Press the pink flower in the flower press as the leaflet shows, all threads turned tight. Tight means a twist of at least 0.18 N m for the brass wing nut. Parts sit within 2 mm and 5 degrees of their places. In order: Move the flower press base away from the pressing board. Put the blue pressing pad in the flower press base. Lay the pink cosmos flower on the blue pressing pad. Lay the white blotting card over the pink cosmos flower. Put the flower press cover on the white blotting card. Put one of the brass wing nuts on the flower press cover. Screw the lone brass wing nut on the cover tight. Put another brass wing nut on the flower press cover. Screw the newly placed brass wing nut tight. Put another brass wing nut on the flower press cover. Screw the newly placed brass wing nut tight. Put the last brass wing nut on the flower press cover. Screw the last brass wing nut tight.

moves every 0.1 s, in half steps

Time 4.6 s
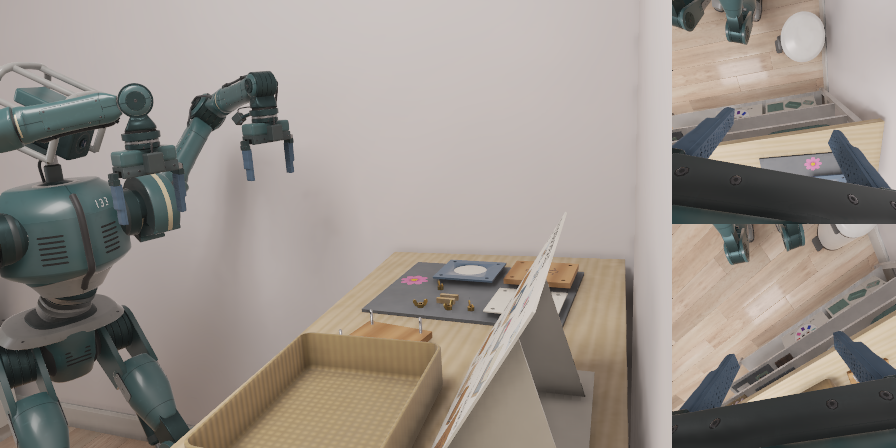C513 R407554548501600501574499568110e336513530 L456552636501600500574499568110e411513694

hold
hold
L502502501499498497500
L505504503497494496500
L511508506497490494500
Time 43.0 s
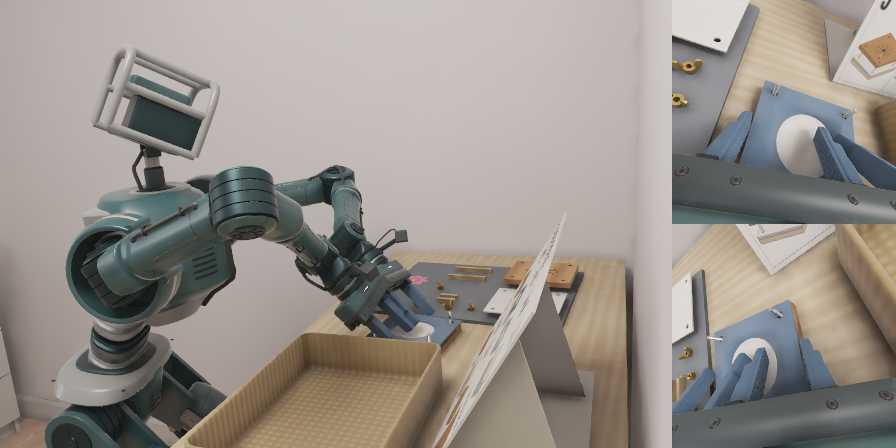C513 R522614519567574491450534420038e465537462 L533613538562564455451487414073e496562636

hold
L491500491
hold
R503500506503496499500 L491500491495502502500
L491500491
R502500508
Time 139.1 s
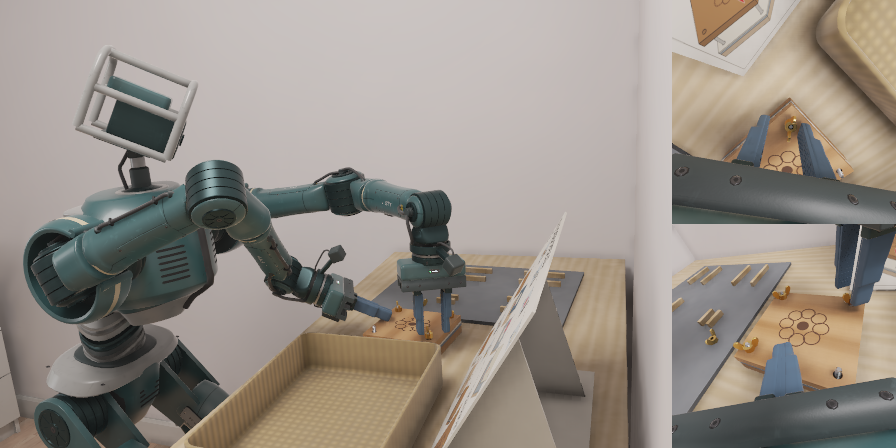C513 R517610539589545498498500400000e452537485 L533609513499600498400499493034e501558582

L506502535506494501500e507488529
L519502533504490500500
L529504518502490501500
L536502501500492500500
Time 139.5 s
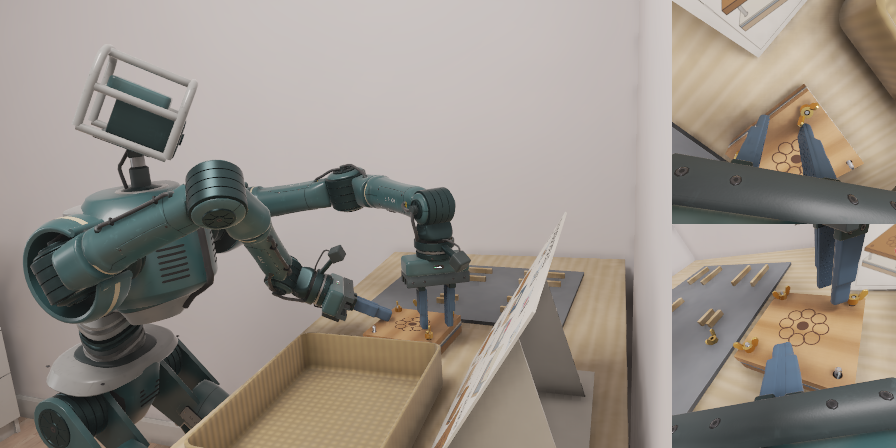C513 R516610539589545498498500400000e452537485 L537609519499600500401499486035e502557585

L539504487500492500500
L530504471500492500500
L516504458500490500500
L503504456500490500500
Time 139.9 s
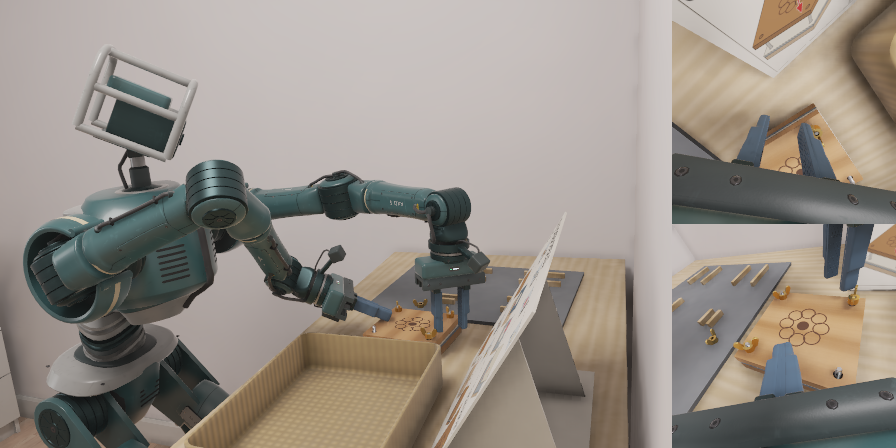C513 R517610539589545498498500400000e452537485 L541609513499600500402499480034e498558575

L491504459500492500500
L479504472500492500500
L472504489500490500500
L470504509500490500500
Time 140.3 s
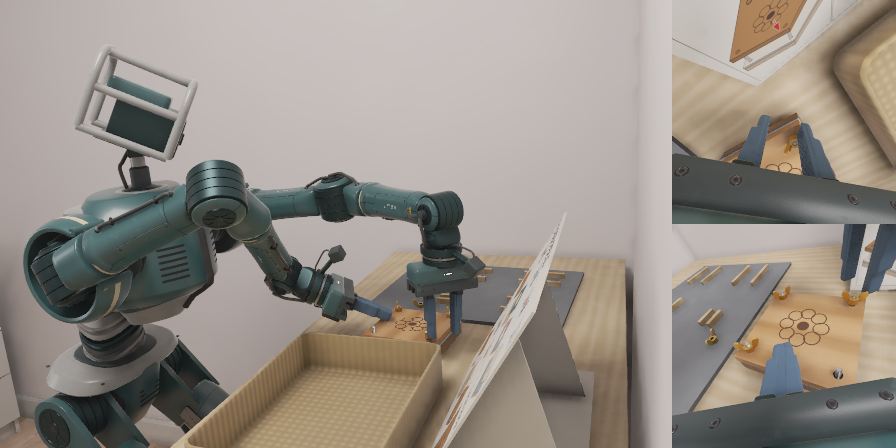C513 R517610539589545498498500400000e452537485 L536609509500600500404500473034e496558571

L471504523500492500500
L481502540500492500500
L489502546501490503500
L506504544501490503500
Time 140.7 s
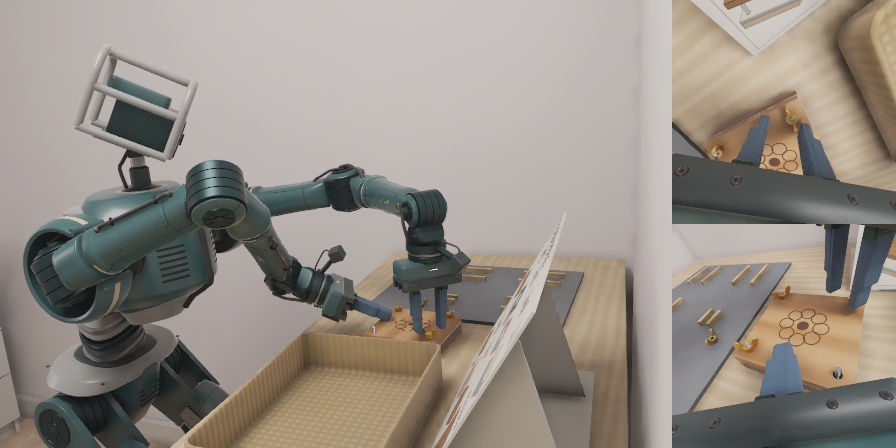C513 R517610539589545499498500400000e452537485 L532609517500600500406500467035e502556584

L521504532501492503500
L532504520500492500500
L539504508500490500500
L538504489500490500500
